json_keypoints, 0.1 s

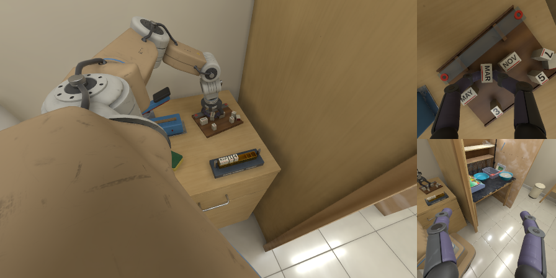R 220 -380 445, 76 48 -44, 53 -85 0, 126, tips 0 -74 146, 0 74 147. L 403 583 35, 22 26 -94, 76 -65 0, 15, tips 0 16 145, 0 -15 146. Base. Head 58 50. Camera 58 66 591, 34 55 -76, 85 -53 0
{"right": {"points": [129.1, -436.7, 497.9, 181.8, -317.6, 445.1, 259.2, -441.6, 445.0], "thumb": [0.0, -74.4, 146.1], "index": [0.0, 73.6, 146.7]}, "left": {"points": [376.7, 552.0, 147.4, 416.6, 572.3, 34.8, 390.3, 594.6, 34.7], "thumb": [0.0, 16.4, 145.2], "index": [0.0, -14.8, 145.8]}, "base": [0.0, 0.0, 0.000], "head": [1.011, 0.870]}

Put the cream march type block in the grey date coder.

{"right": {"points": [129.0, -436.9, 497.8, 181.7, -317.8, 445.1, 259.1, -441.8, 445.0]}, "left": {"points": [376.2, 552.1, 154.9, 410.8, 576.9, 42.2, 395.2, 590.1, 42.2], "thumb": [0.0, 2.5, 139.3], "index": [0.0, 5.7, 136.2]}, "head": [1.010, 0.869]}
